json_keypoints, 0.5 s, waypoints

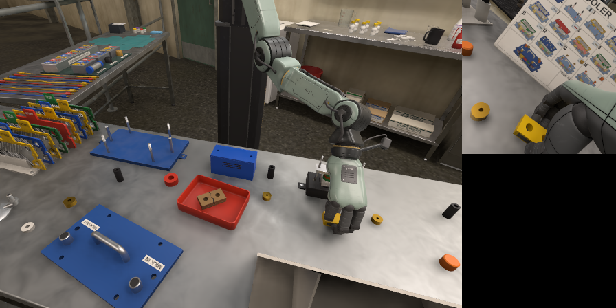R 654 395 19, 0 0 -100, 100 3 0, 32, tips 20 27 149, 31 79 150, 8 79 150, -13 49 80. Camera 1079 192 518, -77 -16 -62, -21 98 2
{"arm": {"points": [653.9, 394.6, 139.4, 628.0, 394.0, 19.4, 680.4, 395.6, 19.5], "thumb": [19.5, 27.3, 149.1], "index": [31.1, 78.8, 149.8], "middle": [8.3, 79.0, 150.0], "ring": [-13.3, 48.6, 79.9]}}

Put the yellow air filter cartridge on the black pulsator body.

{"arm": {"points": [653.9, 394.5, 151.7, 636.3, 394.1, 31.6, 671.8, 395.2, 31.7], "thumb": [19.4, 34.4, 147.6], "index": [30.5, 77.0, 149.0], "middle": [8.3, 75.4, 149.0], "ring": [-13.3, 48.6, 75.9]}}
